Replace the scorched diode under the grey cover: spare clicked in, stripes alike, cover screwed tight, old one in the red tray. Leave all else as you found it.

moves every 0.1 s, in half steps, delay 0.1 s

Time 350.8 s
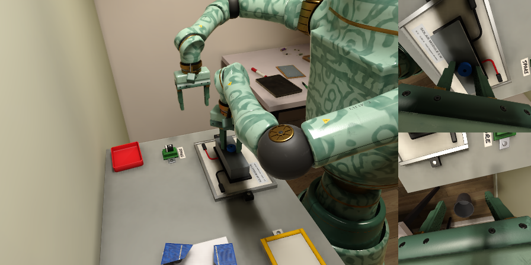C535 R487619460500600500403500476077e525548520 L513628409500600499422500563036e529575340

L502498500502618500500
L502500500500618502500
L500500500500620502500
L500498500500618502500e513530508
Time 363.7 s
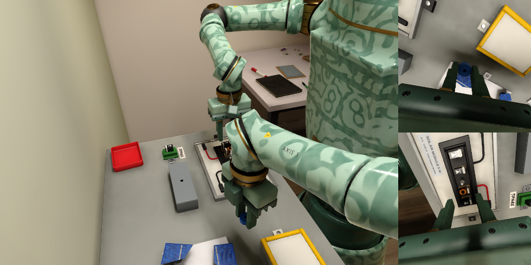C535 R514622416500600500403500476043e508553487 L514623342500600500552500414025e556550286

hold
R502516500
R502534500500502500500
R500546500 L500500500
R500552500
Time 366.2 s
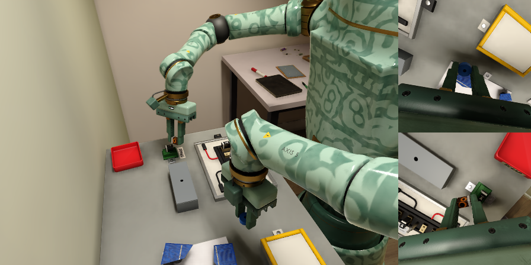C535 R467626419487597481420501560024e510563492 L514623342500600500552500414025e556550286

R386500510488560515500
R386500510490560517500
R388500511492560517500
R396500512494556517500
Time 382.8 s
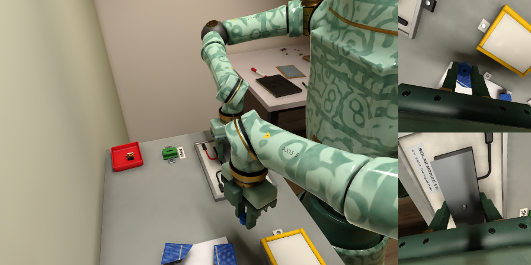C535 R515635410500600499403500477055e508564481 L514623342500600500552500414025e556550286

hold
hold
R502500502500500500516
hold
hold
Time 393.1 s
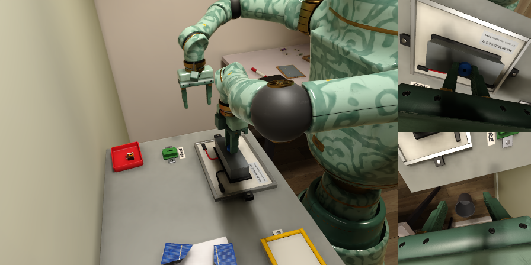C535 R490618460500600500403500477071e527549522 L513628410500600500510500401024e526556341

L502500500500618500492
L502500500500620502500
L502498500500620502500
L502498500500620502500e506534497
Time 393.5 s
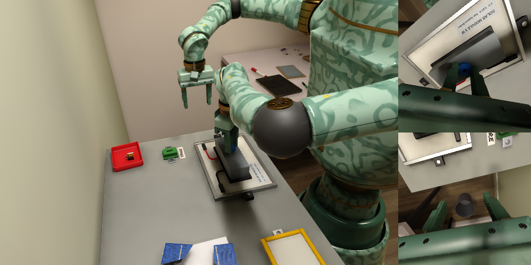C535 R490618460500600500403500477071e527549522 L513628409500600500429500429024e526563340

L502498500500620502500
L502498500500618502500
L502498500502620502500
L502498500502620502500
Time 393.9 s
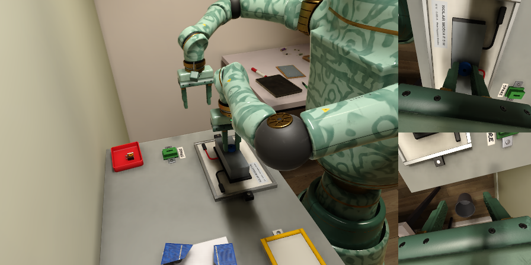C535 R490618460500600500403500477071e527549522 L513628409500600499401500512024e528569340

L502498500502618502500e508532499
L502498500502618502500
L502498500502620502500
L502496500502618502500e512532499
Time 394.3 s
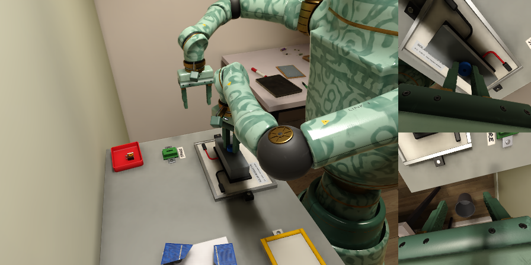C535 R490618460500600500403500477071e527549522 L513628409500600499447501585024e529575340

L502496500502620502500
L502496500502620502500
L502496500502620500500
L502496500502620500500e514532504
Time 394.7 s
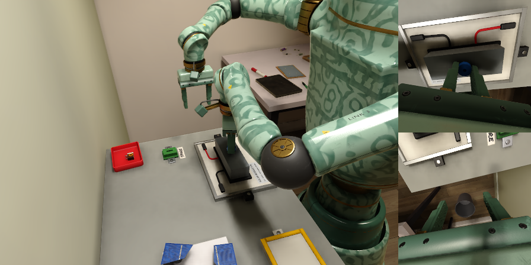C535 R490618461500600500403500477071e527549522 L513628409500600499533501594024e532581341

L502496500502620500500
L502496498502618500500
L502496498502618500500e515530506
L500496498502614502500
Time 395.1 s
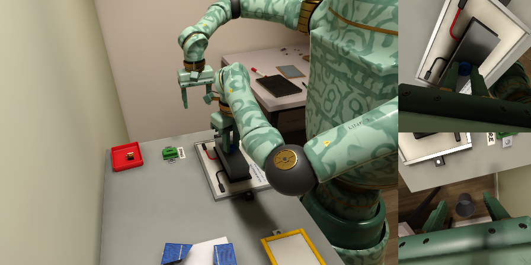C535 R490618461500600500403500477071e527549522 L513628409500600499594500534024e535588343

L500496498502598502513
L500496498502532500500
L502498500502462500500
L502500500500414500500e491484493
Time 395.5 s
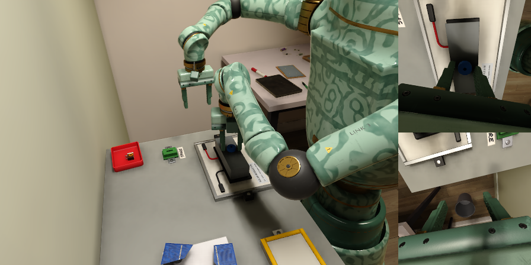C535 R490618460500600500403500477071e527549522 L513628409500600500599500516037e535589343

L502500500500390500500
L502500500500384498500
L500498500502382498500e489474493
L500498500500380500500
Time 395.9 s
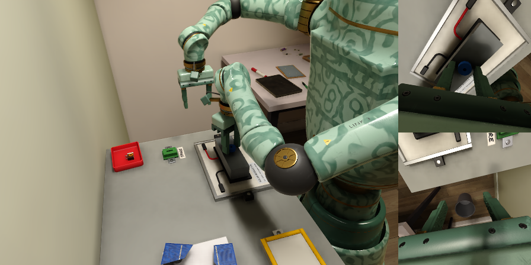C535 R490618460500600500403500477071e527549522 L513628409500600500560500580037e533584341

L502500500500380500500
L502500500500382500500e491476495
L500498500500380498500
L500498500502380498500
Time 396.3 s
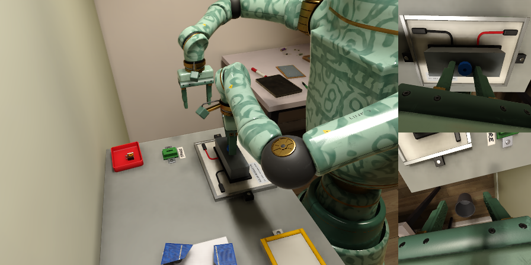C535 R490618460500600500403500477071e527549522 L513628409500600500464500593037e530578340

L502500500500382500500
L502500500500382500500e492476499
L500498500500382498500
L500498500500382498500
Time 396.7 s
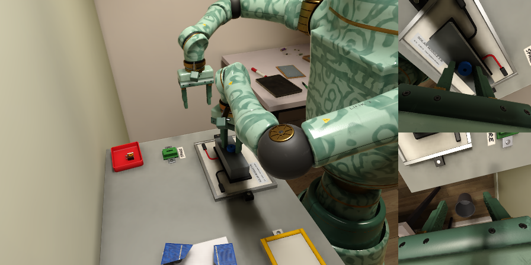C535 R490618460500600500403500477071e527549522 L513628409500600500409500541037e528571340

L500500500500382500500e492474499
L502500500500382500500
L502498498500380498500
L502498500500382498500
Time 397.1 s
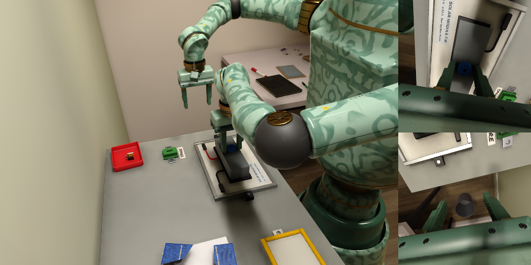C535 R490618460500600500403500477071e527549522 L513628409500600500411500454037e527565340

L500500500500382500500e496476503
L500500500500382500500
L502498500500380500500
L502498500500380500500
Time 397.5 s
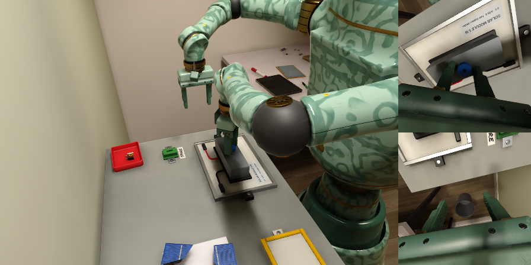C535 R490618460500600500403500477071e527549522 L513628410500600499492499400037e526558341

L502500500500382500500e498474504
L500500500500386500500
L500498500502398500500
L502498498502438500500
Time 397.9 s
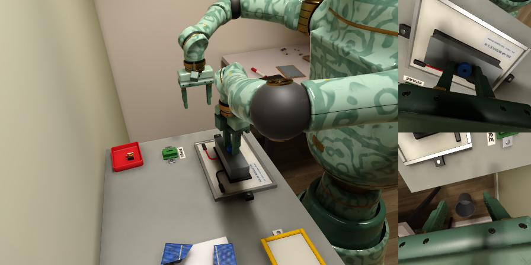C535 R490618460500600500403500477071e527549522 L513628410500600500560500420037e525552342

L502500500500478500500
L500500500
hold
L500498500500506500480
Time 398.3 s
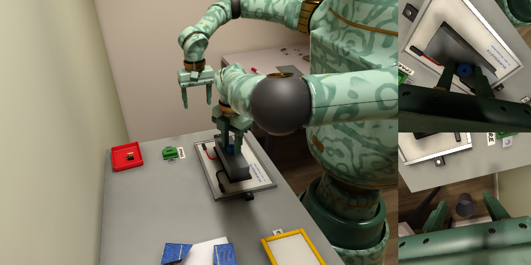C535 R490618460500600500403500477071e527549522 L513628410500600500567500426037e525551342

L502498500500530500500
L502498500500560500500
L502498500500590500500
L502498500500610500500
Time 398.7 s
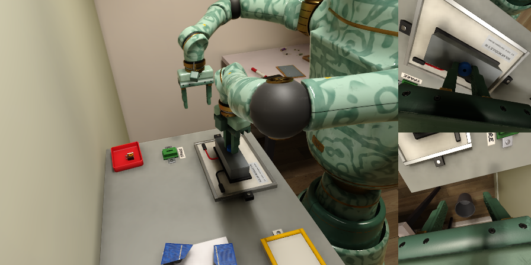C535 R490618460500600500403500477071e527549522 L513628410500600500532500405024e525554342

L502498500500618500492
L502498500500618500500e505538493
L502498500500618500500
L502498500500618500500
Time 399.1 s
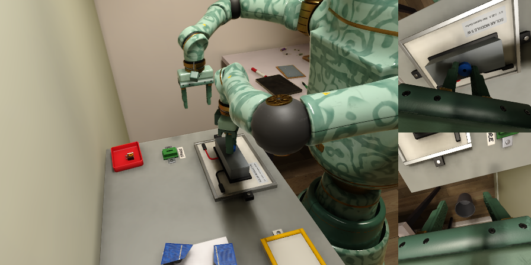C535 R490618460500600500403500477071e527549522 L513628409500600500446499416024e526562340

L502498500500618500500
L502498500500620500500
L502496500500620500500
L502496500500620500500
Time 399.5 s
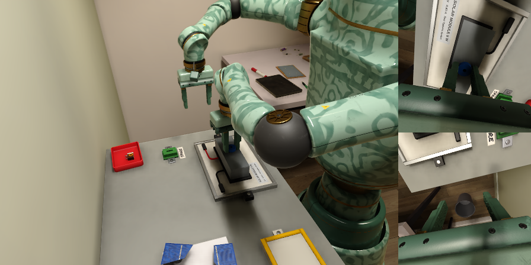C535 R490618460500600500403500477071e527549522 L513628409500600499400500500024e527568340

L502496500500618500500e510534497
L502496500500620500500
L502496500502618502500
L502496500502618502500
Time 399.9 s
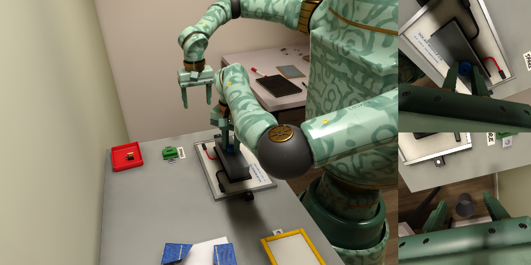C535 R490618460500600500403500477071e527549522 L513628409500600499438501578024e529575340

L502496500500620502500
L500496500502620502500e512530503
L500496500502618502500
L500494500502618502500
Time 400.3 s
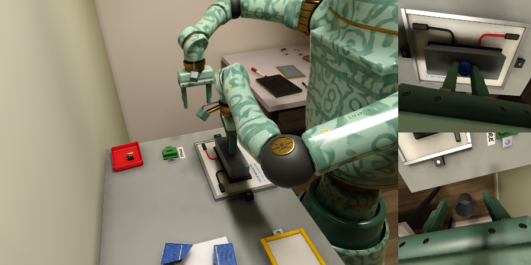C535 R490618460500600500403500477071e527549522 L513629409500600499511501599024e531580341

L500494500502618502500e511530505
L500494500502620502500
L500494500502620502500
L500494500502618502500e513526508
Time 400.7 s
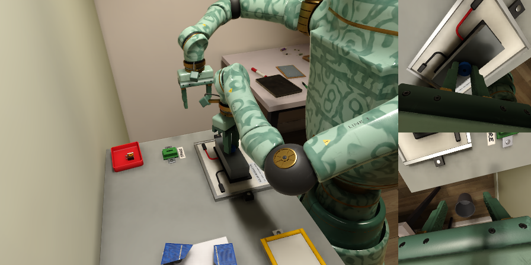C535 R490618460500600500403500477071e527549522 L513629409500600499585500553024e534586342

L500494500502614502500
L500494498502596502512
L500494498502532502500e506508503
L502496500500462500500
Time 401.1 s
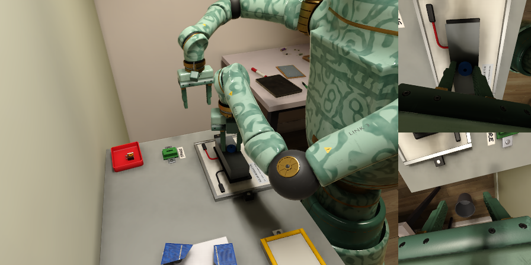C535 R490618460500600500403500477071e527549522 L513628409500600500600500500036e536590343

L504500500500414500500
R500500500 L502500500500390500500e487478490
L500500500502384498500
L502500500502382498500
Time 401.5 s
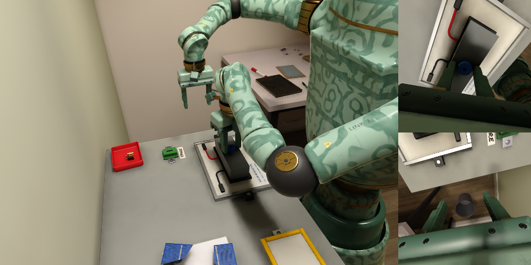C535 R490618460500600500403500477071e527549522 L513628409500600500569500573036e534586342

L502500500500380498500
L502500500500380498500e491474495
L500500500500382500500
L500498500500380500500
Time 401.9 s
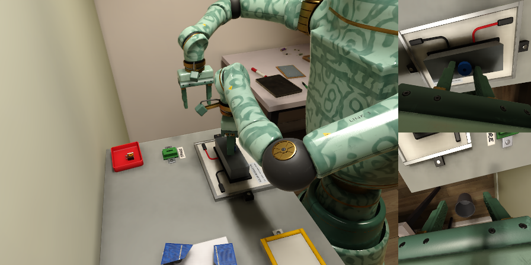C535 R490618460500600500403500477071e527549522 L513628409499600500497500600036e531579340

L502500500500380498500e490476497
L502500500500382498500
L500498498500382500500
L500498498500380500500
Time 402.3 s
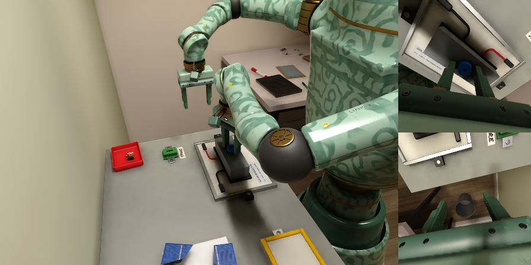C535 R490618460500600500403500477071e527549522 L513628409499600500420500560036e529573340

L502500500500380498500e494476499
L502500500500382498500
L502498500500382500500
L502498500500382500500
